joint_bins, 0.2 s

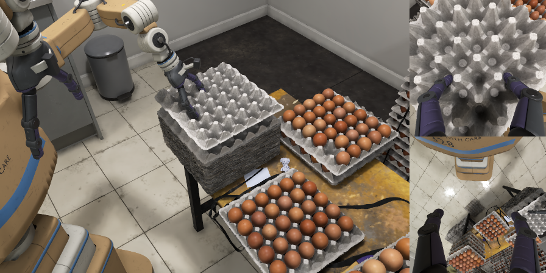R joints 159 -19 -128 51 48 103 -169, 278 57 523, 0 0 -100, 0 100 0, 126, tips 0 -74 146, 0 74 147. L joints 106 85 -90 118 -76 -10 -148, 412 481 223, 47 1 -88, 1 -100 -1, 94, tips 0 56 146, 0 -55 147. Torso joints 339. Camera 653 -337 937, -19 67 -71, 98 21 -6

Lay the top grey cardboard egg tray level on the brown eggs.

128 128 128 128 128 128 128 255 128 128 128 128 128 128 125 107 128 123 127 123 143 161 128 128 128 128 128 128 128
